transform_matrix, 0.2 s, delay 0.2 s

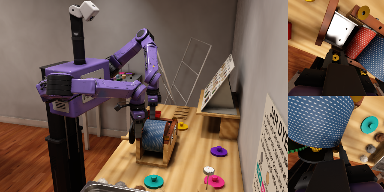R 458 -122 147, 0 1 -100, 64 -77 0, 23. L 431 103 147, 0 0 -100, 46 -89 0, 24. Base. Camera 960 -1078 695, -42 85 -32, 90 44 0
right matrix: 0.772 0.636 0.003 0.458 0.636 -0.772 0.005 -0.122 0.005 -0.002 -1.000 0.147; gripper: 0.023
left matrix: 0.889 0.457 0.001 0.431 0.457 -0.889 0.002 0.103 0.001 -0.001 -1.000 0.147; gripper: 0.024
base: 0.000 0.000 0.000

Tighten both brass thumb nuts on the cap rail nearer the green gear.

right matrix: 0.887 0.462 0.004 0.457 0.462 -0.887 0.005 -0.121 0.005 -0.003 -1.000 0.147; gripper: 0.000
left matrix: 0.964 0.264 0.001 0.432 0.264 -0.964 0.001 0.102 0.001 -0.001 -1.000 0.147; gripper: 0.000
